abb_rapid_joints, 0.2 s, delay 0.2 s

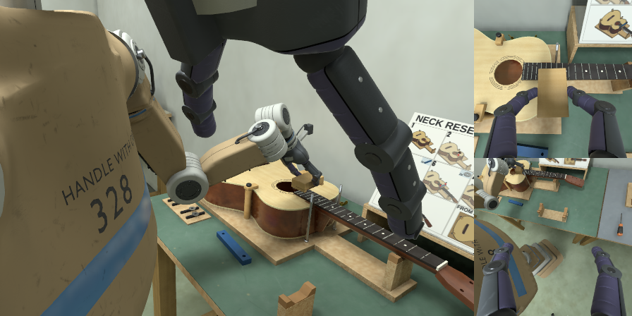R joints 125 48 -42 144 -83 46 -102, 232 -164 536, 32 46 -83, 69 -71 -13, 126, tips 0 -74 146, 0 74 147. L joints 20 17 4 103 60 -88 58, 469 512 225, 53 32 -78, 54 -84 2, 42, tips 0 29 146, 0 -29 146. Torso joints 707. Base. Camera 181 -365 612, 10 93 -35, 100 -9 4
T_ROB_R: MoveAbsJ [125.1,48.2,-42.5,144.2,-83.3,46.0,-101.7], vmax, fine, tool0;
T_ROB_R: g_MoveTo 126.1;
T_ROB_R: Set_thumb [0.0,-74.4,146.1];
T_ROB_R: Set_index [0.0,73.6,146.7];
T_ROB_L: MoveAbsJ [20.0,16.9,4.4,102.7,59.5,-88.3,57.6], vmax, fine, tool0;
T_ROB_L: g_MoveTo 41.5;
T_ROB_L: Set_thumb [0.0,28.6,145.6];
T_ROB_L: Set_index [0.0,-29.5,146.1];
Set_torso [707.1];
Set_base [0.0,0.0,0.0];

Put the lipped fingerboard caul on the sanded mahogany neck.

T_ROB_R: MoveAbsJ [125.2,48.2,-42.3,144.3,-83.1,46.2,-101.4], vmax, fine, tool0;
T_ROB_L: MoveAbsJ [35.6,2.3,29.8,80.0,37.6,-67.2,49.2], vmax, fine, tool0;
T_ROB_L: g_MoveTo 27.1;
T_ROB_L: Set_thumb [0.0,6.3,138.5];
T_ROB_L: Set_index [0.0,2.7,134.2];
